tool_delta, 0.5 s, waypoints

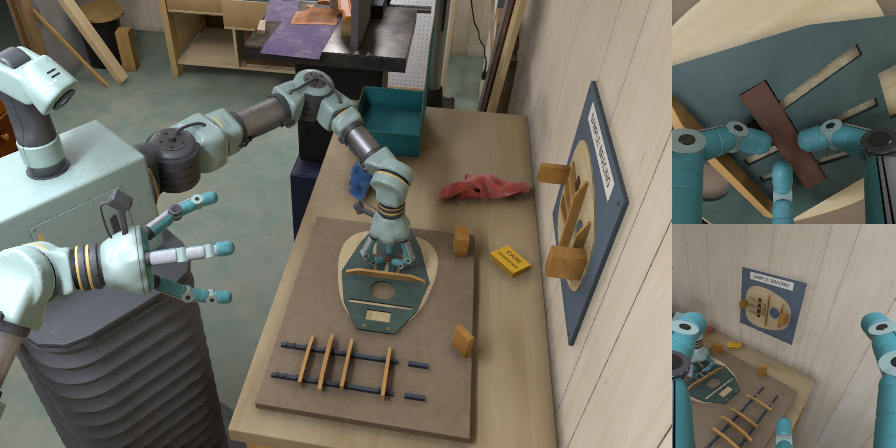R -161 572 622, 95 7 30, 26 33 -91, 142, tips 0 -82 147, 71 41 147, -71 41 147. L 122 1005 1047, 1 100 0, 18 0 98, 25, tips 0 22 133, 17 -11 131, -16 -11 131. Base. Camera 1033, 0 65 76, 100 0 0

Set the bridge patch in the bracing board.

R500500500500500500500 L500500500500500500538t500517503i518491507m481491506 B500500500
